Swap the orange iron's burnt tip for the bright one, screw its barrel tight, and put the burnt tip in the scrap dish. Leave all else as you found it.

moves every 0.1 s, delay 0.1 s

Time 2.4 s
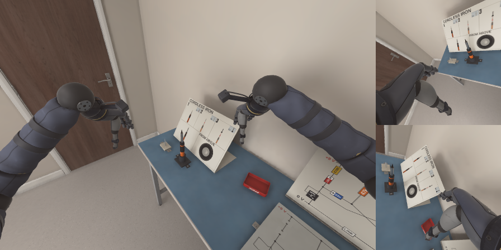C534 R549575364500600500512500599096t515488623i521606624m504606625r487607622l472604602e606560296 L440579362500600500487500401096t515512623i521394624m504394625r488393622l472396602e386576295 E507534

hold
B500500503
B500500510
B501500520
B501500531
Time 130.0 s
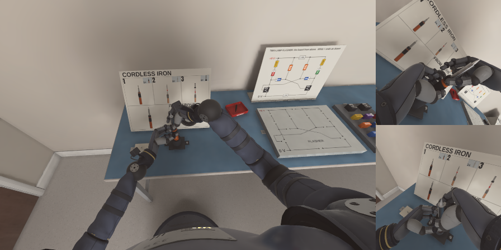C552 R482618347448584484471500596018t516524624i515569626m506543574r490540566l479539560e573616292 L486629348591500540540500409016t517470625i525440625m506438625r488437621l474441609e426627231 E492553

R519499490500498500500t499500500
R520499497t499497500
R518499500500499500500i499493499
R506500511500498500500i500489498
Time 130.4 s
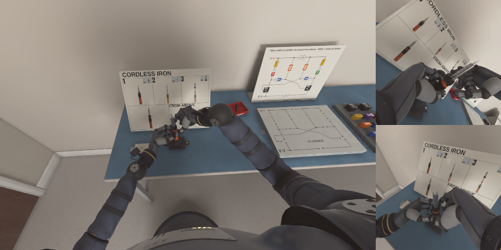C552 R490618344448584484469500595020t515525624i515577626m506543574r490540566l479539560e581616287 L486629348592500540540500408016t517470625i525440625m506438625r488437621l474441609e426627231 E492553

R492500522i501490498
R482499518500499500500i500497499
R478500506500499500500i500501500
R478500499500499500500
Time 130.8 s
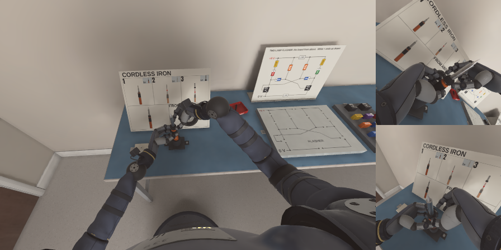C552 R487618351449584482467500594020t512520624i515567625m506543574r490540566l479539560e578614292 L486629348591500541541500409016t517470625i525440625m506438625r488437621l474441609e426627231 E492553

R479501497500499500500t504508500i500502501
R492500487501499500500t504511500
R508499476t502511499
R518499480500499500500t501505499
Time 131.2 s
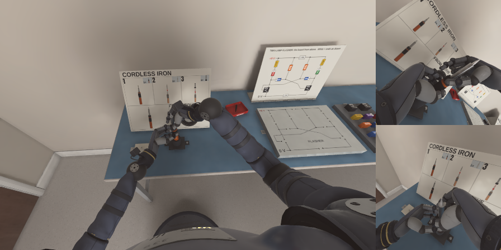C552 R482618347449584481465500594017t516524625i515570626m506543574r490540566l479539560e574615293 L486629348591500540540500409016t517470625i525440625m506438625r488437621l474441609e426627231 E492553

R519499491500498500500t499500500
R519499499t499498500
R518500500500499499500i499493499 Lt504469488i495520491l501503499
R505500506t500498500i500489498
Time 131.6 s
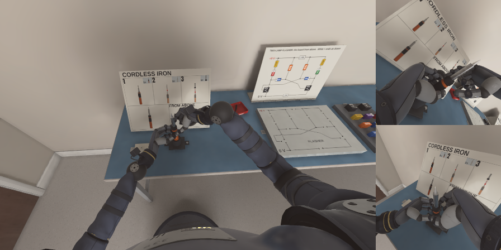C552 R491618344450584481463500593019t515525624i515576626m506543574r490540566l479539560e583614288 L486629348592500540540500408016t517470625i524440625m506438625r488437621l474441609e426627231 E492553

R490499512500498500500i501489498
R485499508t500499500i501493498 L497500498500500499500
R489500501i500499500 Li497519492l501501499
R494500498i500502501 L497500497
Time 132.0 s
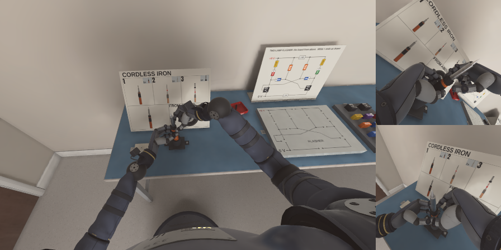C552 R488618348450584479462500592015t515524624i516566624m506543574r490540566l479539560e580614292 L486628348591500540540500409016t516470625i522440625m505438625r488437621l474441609e427628231 E492553

R497500499i500503501
Lt504470488i501517493l501500500
R498499499
hold
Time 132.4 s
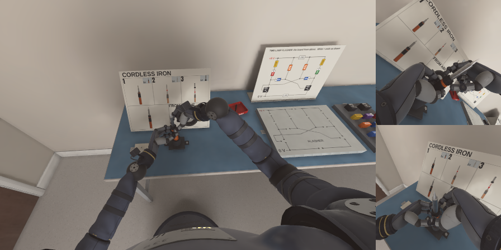C552 R486618348450584480462500592017t515524624i516569625m506543574r490540566l479539560e578614292 L486628348591500541541500409016t516469625i519439625m505438625r488437621l474440609e427628231 E492553

hold
hold
R502500492 Li500518493r501506498l499500500
R506500486499499499500
R513499489
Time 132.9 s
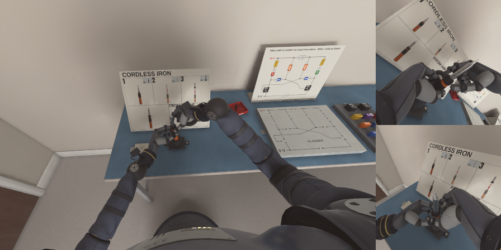C552 R487618346450584480462500592017t515524624i516569625m506543574r490540566l479539560e579614291 L486628348591500541541500409016t516469625i519439625m505438625r489436621l474440609e427628230 E492553

R515499497500499499500i500495499
R504500511i500490499
R489500522500498500500i500490499
R480500517i500496500
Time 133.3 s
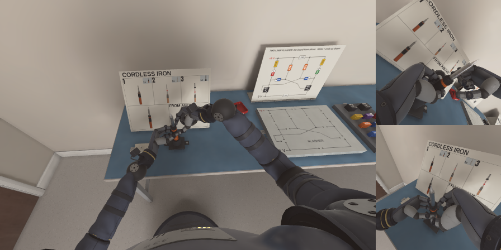C552 R491618347451585479461500592018t515524624i515571625m506543574r490540566l479539560e582613291 L486628348591500541541500409015t516469624i519439625m505437625r489436621l473440609e427628231 E492553

R479500504500499500500i500501500
R478501497500499500500
R479501496t503508500 Lt503471489r500505498l500501500
R493500488t503511499
